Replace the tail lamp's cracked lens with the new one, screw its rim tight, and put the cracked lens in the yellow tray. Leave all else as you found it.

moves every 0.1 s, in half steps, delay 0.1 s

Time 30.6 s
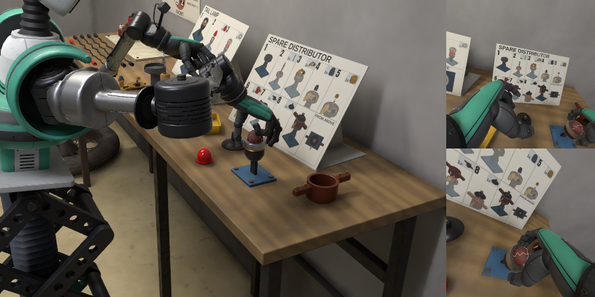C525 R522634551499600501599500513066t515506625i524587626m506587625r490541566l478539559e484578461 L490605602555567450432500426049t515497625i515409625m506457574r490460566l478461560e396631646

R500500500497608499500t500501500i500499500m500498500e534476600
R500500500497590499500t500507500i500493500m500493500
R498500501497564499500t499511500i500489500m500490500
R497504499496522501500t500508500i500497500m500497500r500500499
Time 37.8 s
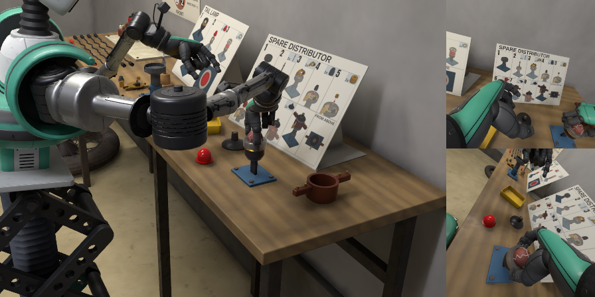C525 R522633551501600499480501598052t516513624i524579625m507579625r490541557l478541552e483581457 L490605602555567450432500426049t515497625i515409625m506457574r490460566l478461560e395631646

R503506501501388502500t501540489m499480495r499501499l500501499
R503506501498388501500e536500602
R504506501498388501500e530488608
R504504501498388501500
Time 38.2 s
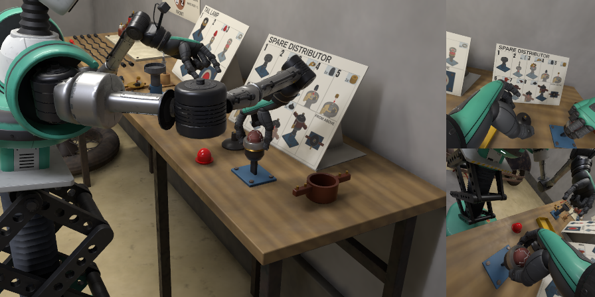C525 R521633551501600501415500552052t516513625i523579625m506579625r490542556l478542551e491584476 L490605602555567450432500426049t515497625i515409625m506457574r490460566l478461560e395631646

R503504503498396501500e513492595
R503504503498420501500
R503504501498446501500
R501504502500472500500t500539489m500479494r500501499
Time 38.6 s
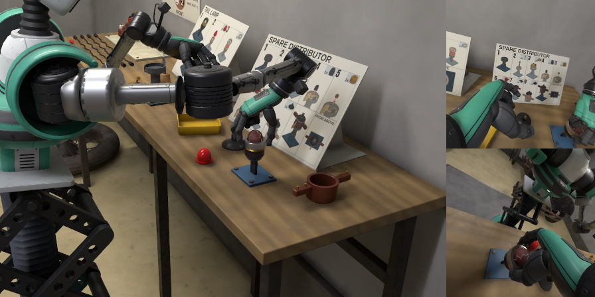C525 R522633551500600501401500488052t516513624i524579625m506580625r490542556l478542551e494582494 L490605602555567450432500426049t515497625i515409625m506457574r490460566l478461560e396631646

hold
hold
R501492504
R501478504499502498500
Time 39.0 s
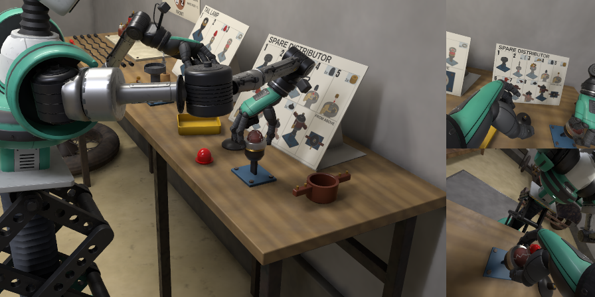C525 R522633551500600501402500481052t514513624i524579625m506580625r490543555l478542551e494582496 L490605602555567450432500426049t515497625i515409625m506457574r490460566l478461560e396631646

R501468504499510498500
R498466501500518500500
R499464498501528502500e495480481
R501460497500534500500t505539489 L501502496
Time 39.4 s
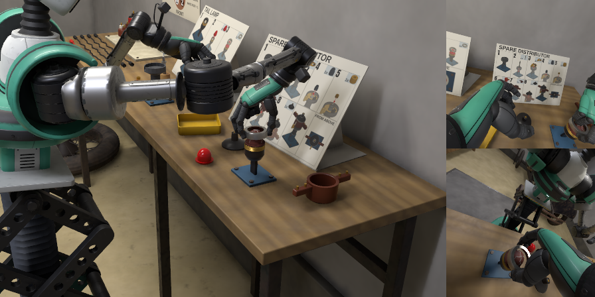C525 R522626551500600500400500490051t512513624i524578625m506580625r490543555l478542551e494580495 L490605602555567450432500426049t515497625i515409625m506457574r490460566l478461560e396631646

R502462489502536499500 L510508481500502500500
R502470476502536499500 L521516463501504502500t500501500
R508484450500532500500 L530522442503506501500t500496500i500505500m500500499r500500499l501500499
R514500427500530500500 L538526429503508501500t500499500i500501500m500500501
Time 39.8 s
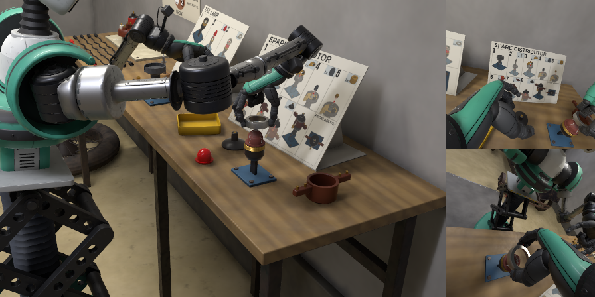C525 R522618547501600500401501517051t513513624i524579625m506580625r490543555l478542551e493577488 L493607597553567449431500428049t515497625i515410625m506457574r490460566l478461560e398632644

R518510408501530502500e479502418 L541528426503508501500t500497500i500504500m500500499l500500499
R519518404501530502500t506539489 L541528424503508501500t500501500i500498500m500500501
R513542419500526500500 L539528424501508502500
R510570439500520500500 L539528426501508502500i500498500l500500501e543494461
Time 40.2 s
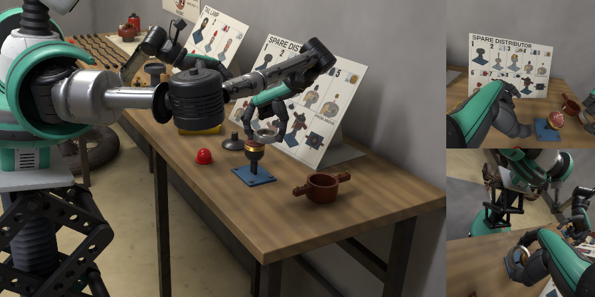C525 R526621528500600501408500539052t514513624i524579625m506580625r490543555l478542551e489578471 L502613580549569447426500432046t515495625i515412626m506457574r490460566l478461559e408633635

R505586466500510500500 L539528426503508501500r500500501e544480474
R502588489 L539528431503508501500e542472481
R500570500 L532522446501506502500e533480480
R498548501 L521516463501504502500
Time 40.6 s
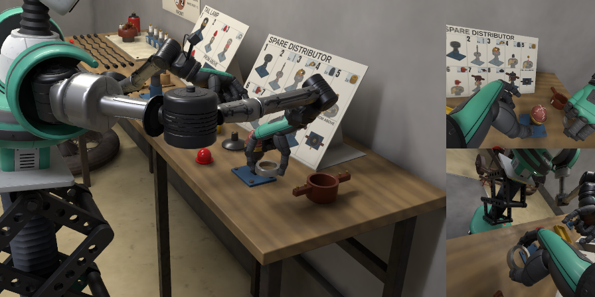C525 R528638522500600500411500545052t515513624i524579625m506580625r490543555l478542551e487584464 L511619565545571445423500437047t515495625i515411625m506457575r490460566l478461560e417629629

R498524501 L511510477
L504504488
hold
hold
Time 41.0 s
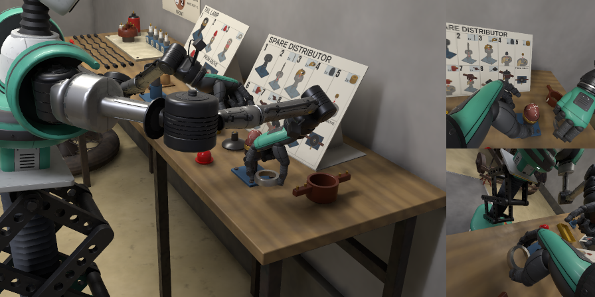C525 R527643522500600500411500545052t515513624i524579625m506580625r490543555l478542551e487586465 L513620560543571445422500438047t515495625i515411625m506457575r490460566l478461560e421628625

R500502500
hold
L500502500
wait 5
L498504501
hold
hold
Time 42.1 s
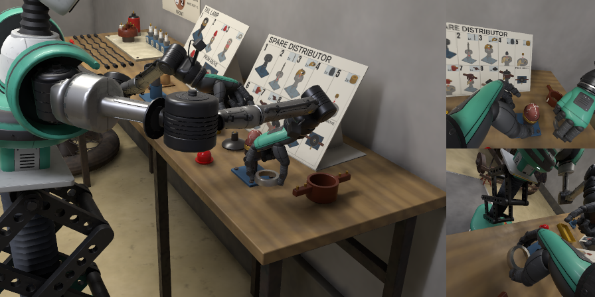C525 R528643522500600500411500545052t515513624i524579625m506580625r490543555l478542551e487586465 L513620560544571445422500438047t515495625i515411625m506457575r490460566l478461560e420629625

L500502500
hold
L505506496t500501500
L511516490t500495500i500507500m500500499r500500499l501500499
L516524486499502498500t500499500i500502500l501500500
L519528482t500497500i500503500
